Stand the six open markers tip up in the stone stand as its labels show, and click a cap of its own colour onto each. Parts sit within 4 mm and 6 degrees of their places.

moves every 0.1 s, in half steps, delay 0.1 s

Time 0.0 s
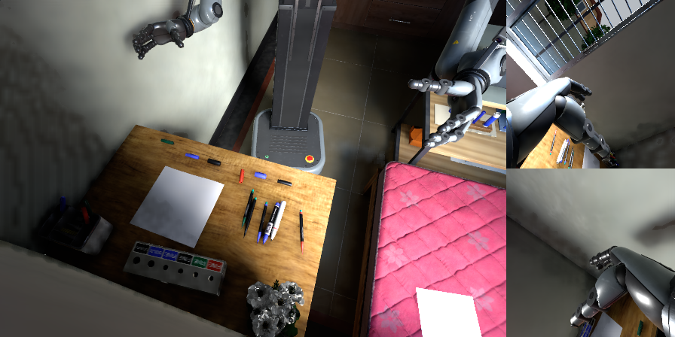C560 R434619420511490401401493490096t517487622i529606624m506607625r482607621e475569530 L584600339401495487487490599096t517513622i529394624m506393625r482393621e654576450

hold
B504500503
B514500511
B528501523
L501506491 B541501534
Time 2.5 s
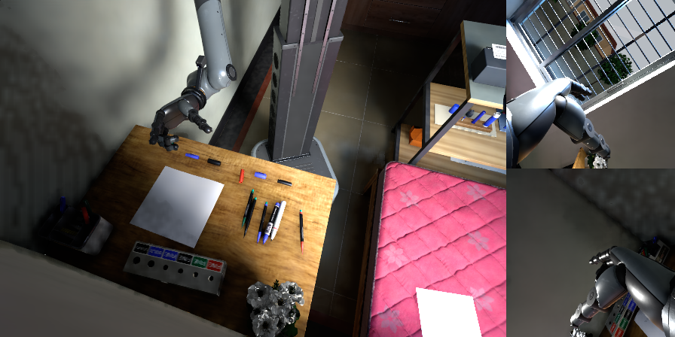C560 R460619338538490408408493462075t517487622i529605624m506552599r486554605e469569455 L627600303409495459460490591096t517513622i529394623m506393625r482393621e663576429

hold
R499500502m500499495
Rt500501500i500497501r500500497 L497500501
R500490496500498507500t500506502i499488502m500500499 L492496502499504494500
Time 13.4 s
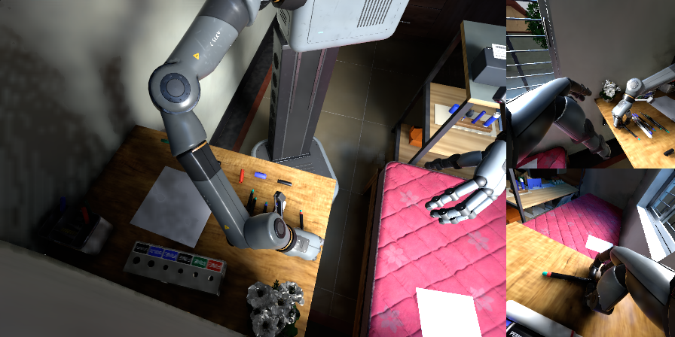C560 R533692300502597526594507466001t518534606i525559606m506544571r487540562e462596347 L591625309437577508534518592096t517513622i529394623m506393625r482393621e679573397

Rm500500497
R497504501500500500500i500499501m500500497r500501498
Rt500501501i500499501m500500497
Ri500499501m500501498r500501499
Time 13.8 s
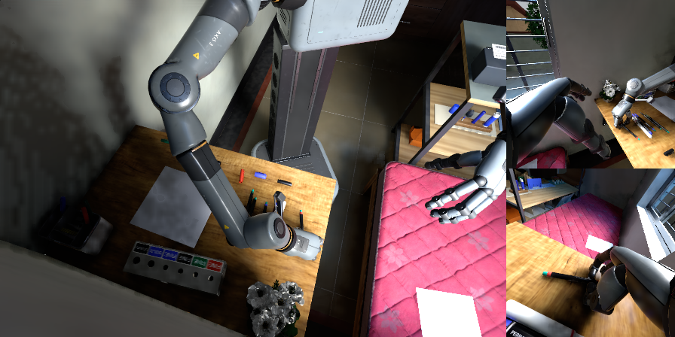C560 R533691300502597526594507466000t518535606i525558606m506544567r487540559e462596347 L591625309437577508534518592096t517513622i529394623m506393625r482393621e679573397

Ri500499501r500501499
Rt500502500i500498500
hold
hold
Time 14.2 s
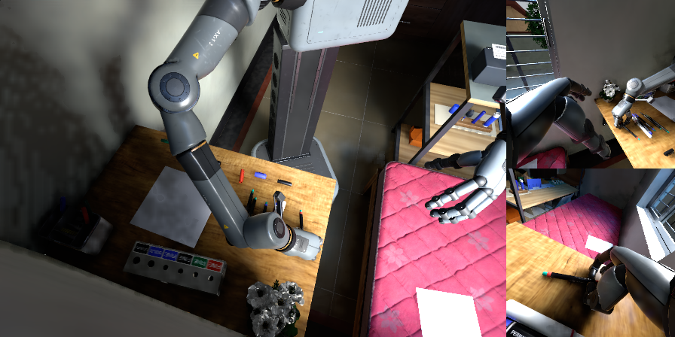C560 R533691300502597526594507466000t518536606i525557607m506545565r487542558e462596347 L590625309437577508534518592096t517513622i529394623m506393625r482393621e679573397

R497496501
R497488501
R500478500t500502500i500498500
R501472503t500501500i500499500m500500501r500500501
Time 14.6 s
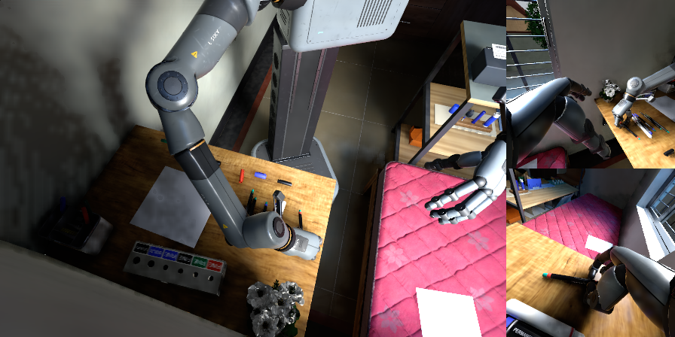C560 R533690300502597526594508466000t518536606i525557607m506545565r487542558e461595347 L590625309437577509534518592096t517513622i529394623m506393625r482393621e679573397

R496460500493502500500m500499502r500500502
R488452497485502502500m500499503
R476448497476504504500r500499502
R467448496471504505500
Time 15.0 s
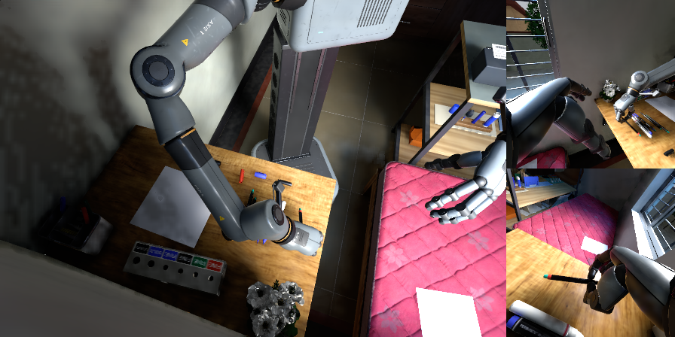C560 R531681299501598518593506464000t518536607i525557608m506544567r487542560e456588349 L591625309437577509534518592096t517513622i529394623m506393625r482393621e679573397

R460452491468504506500m500500501
R457458489468506506500
R455462488466506505500
R455466488465504506500
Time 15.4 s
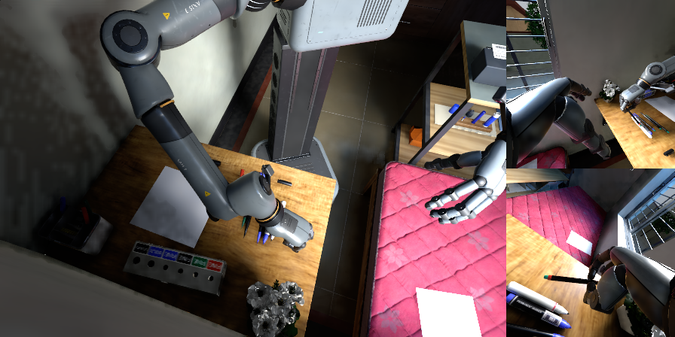C560 R522670296497600493591500460000t518536607i525557608m506544568r487541561e447577355 L590625309437577509534518592096t517513622i529394623m506393625r482393621e679573397

R453468489465504506500 L500500500
R454470487466504505500
R452474486468504506500
R450476485468506506500
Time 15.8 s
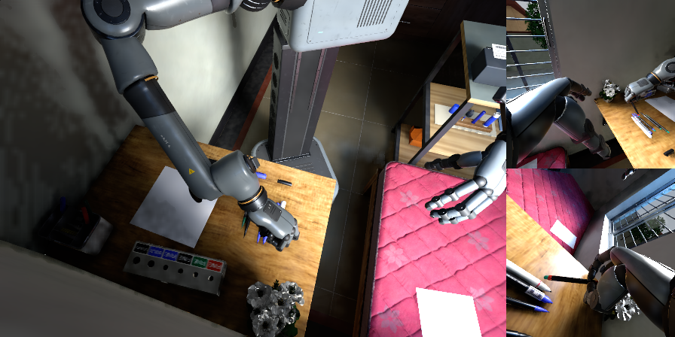C560 R512663292493594467590492458000t518536607i525557608m506544569r487541561e441569364 L590625309437577508534518592096t517513622i529394623m506393625r482393621e679573397

R450478485465506506500e488476526
R450480485465506506500
R451482483465504506500
R449484484467504507500
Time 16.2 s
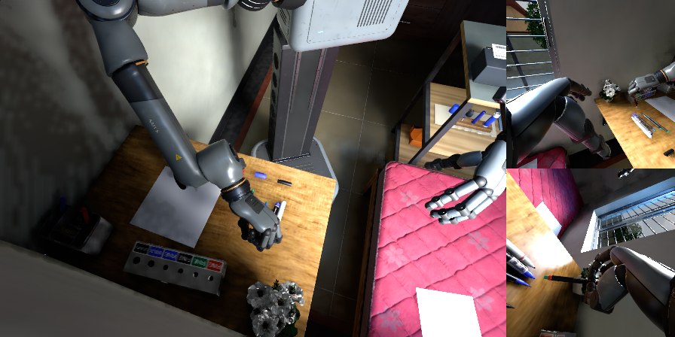C560 R501658288487582444589484457000t518536607i525557608m506544569r487541561e438564370 L590625309437577508534518592096t517513622i529394623m506393625r482393621e679573397

R448484481466506505500i500498500
R448488481466506505500
R451492481465504506500
R452492479465504506500t500502500i500498499
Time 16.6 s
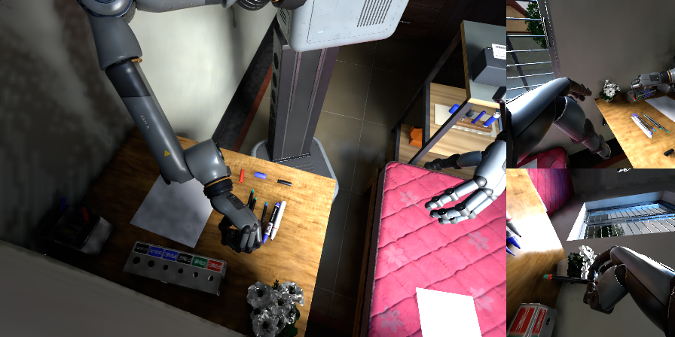C560 R489654283482564426588477459000t518536607i525556609m506544569r487541561e437564373 L590625309437577508534518592096t517513622i529394623m506393625r482393621e679573397

R453494477465506506500
R451498476465506506500
R455506474465506506500
R458510473468506506500
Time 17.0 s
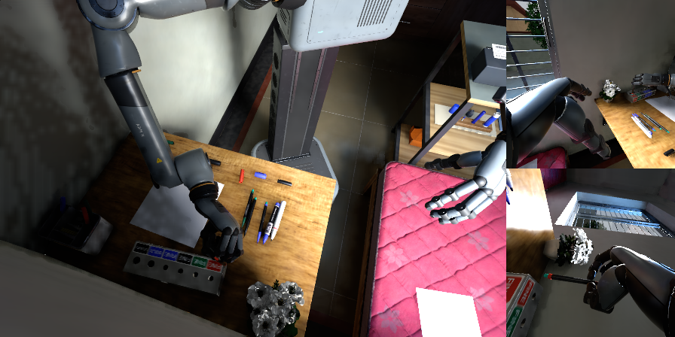C560 R479652277477542412588470463000t518536607i525556608m506544569r487541561e437568373 L590625309437577508534518592096t517513622i529394623m506393625r482393621e679573397

R468516475475504506500e511540479
R479518477485502502500e513530475
R491512487493502500500e507520488
Re502508497
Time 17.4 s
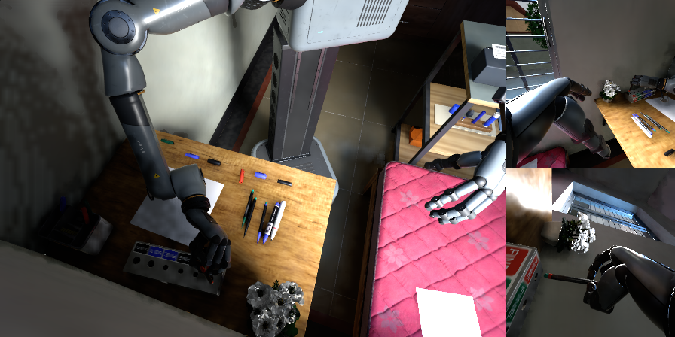C560 R472655272475527407588466466000t518536608i525556609m506544569r487541561e439576368 L590625309437577508534518592096t517513622i529394623m506393625r482393621e679573397

R499500502
hold
hold
hold
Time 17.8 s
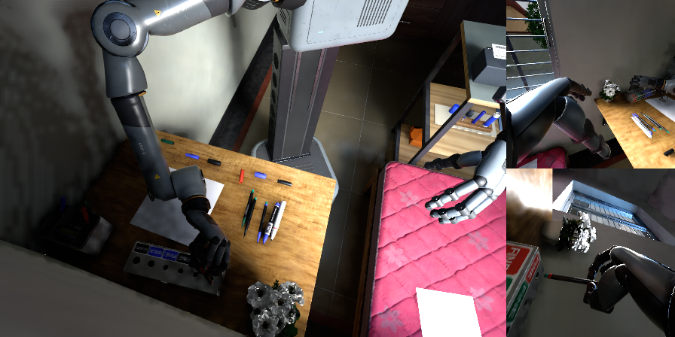C560 R472655272474526407587466466000t518536608i525556609m506544569r487541561e439577368 L590625309437577508534518592096t517513622i529394623m506393625r482393621e679573397

R500498500515500507500
R501496503527500510500
R502496504519500507500
R501502503508500503500
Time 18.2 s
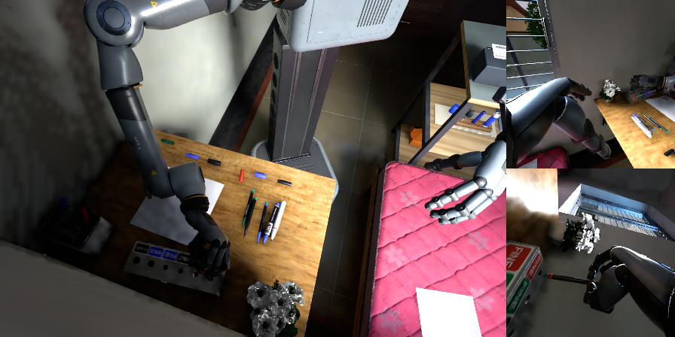C560 R472655272472536411589474462000t518536607i525556608m506544569r487541561e438573369 L590625309437577508534518592096t517513622i529394623m506393625r482393621e679573397

R500508500
R500512500
R500514500
R500516500
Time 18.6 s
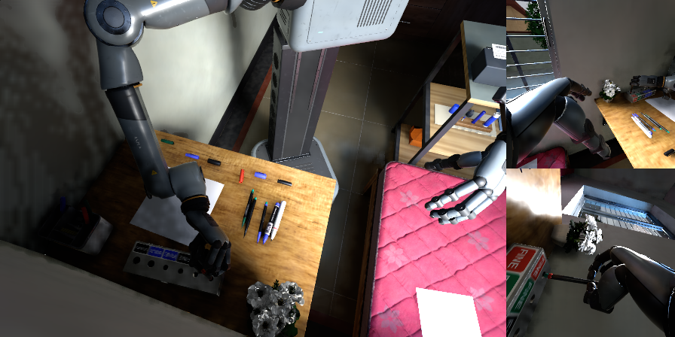C560 R472657272472537412589475462000t518536607i525556608m506544569r487541561e438573369 L590625309437577509534518592096t517513622i529394623m506393625r482393621e679573397

R500522500
R502528501
R500528500
R500526500
